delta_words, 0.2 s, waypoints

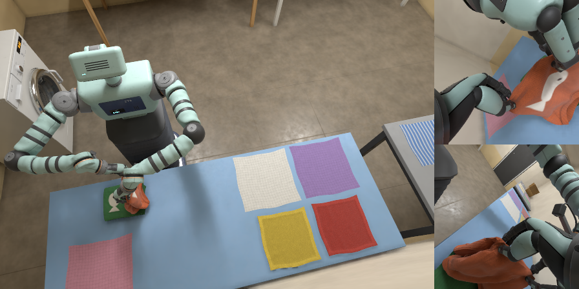R -418 1143 383, 11 98 -14, 98 -9 16, 2, tips 12 34 103, 17 48 105, 4 49 105. L -394 1143 274, 11 98 -14, 94 -6 33, 0, tips 13 -32 104, 18 -45 104, 3 -46 104. Base. Camera 2147, 0 90 43, 100 0 0

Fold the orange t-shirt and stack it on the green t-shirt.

R left 11 down 9 near 2 tipaway 0 close 2t504526486i499480490m500489495 L left 11 down 10 near 2 tipaway 0 close 1t504469483i498518491m500509495 B500499500
